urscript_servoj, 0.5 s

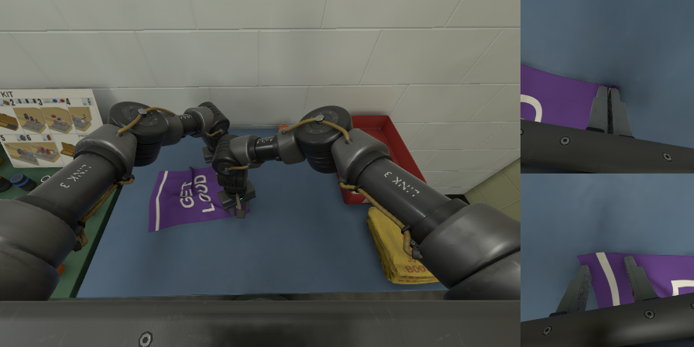R joints 77 -16 -117 65 -63 -2 -33, 462 74 822, 0 0 -100, -45 89 0, 44. L joints 77 2 -121 43 -53 3 -26, 667 158 815, 19 5 -98, 27 -96 0, 3. Torso joints 823. Base. Head 0 54. Camera 122 0 1508, 58 0 -81, 0 -100 0
servoj([1.3404, -0.2794, -2.0501, 1.1332, -1.1045, -0.0347, -0.5775]) # right
rq_move(152) # right
servoj([1.3423, 0.0399, -2.1103, 0.7459, -0.9318, 0.0463, -0.4509]) # left
rq_move(249) # left
set_torso([0.823])
set_base([0.000, 0.000, 0.0000])
set_head([-0.0014, 0.9490])

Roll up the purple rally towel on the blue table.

servoj([1.3202, -0.2875, -2.0664, 1.0936, -1.0885, -0.0273, -0.5996]) # right
servoj([1.3387, 0.0355, -2.1133, 0.7334, -0.9301, 0.0533, -0.4555]) # left
rq_move(252) # left
set_base([0.000, 0.000, 0.0001])
